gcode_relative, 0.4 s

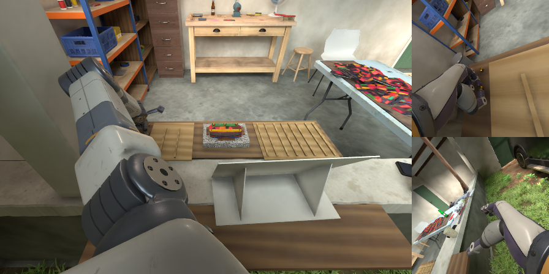R 496 -313 282, 69 66 -30, 69 -72 -1, 96, tips 15 -12 123, 21 106 124, 4 106 125, -13 107 122, -28 104 102. L 155 873 2, 0 -1 -100, -8 -100 1, 1, tips 18 -34 106, 19 -57 108, 6 -44 65, -9 -40 58, -21 -40 53. Base. Head 62 41. Camera 89 75 618, 35 67 -66, 89 -46 0

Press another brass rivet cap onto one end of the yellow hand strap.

T2 G91 G1 X52.6 Y-38.1 Z20.0 A0.0 B0.1 C0.5 S0.0
T2 M100 (middle) 0.0 -1.0 -1.8
T2 M100 (ring) -1.0 -0.7 -0.3
T2 M100 (little) -0.3 -1.1 -0.9
